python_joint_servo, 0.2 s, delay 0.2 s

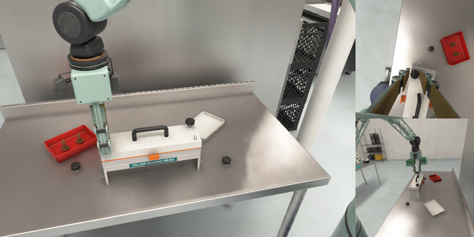R joints 28 35 93 0 51 -30, 741 -384 1015, 0 0 -100, 4 -100 0, 38. Torso joints 80. Base. Camera 674 234 1505, -19 -80 -57, -97 23 1
arm.servo_j([0.495, 0.616, 1.631, -0.001, 0.892, -0.529])
arm.gripper.move(0.038)
torso.move(0.080)
base.move(0.000, 0.000, 0.000)

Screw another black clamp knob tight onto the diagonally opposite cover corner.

arm.servo_j([0.497, 0.617, 1.630, 0.001, 0.893, -1.164])
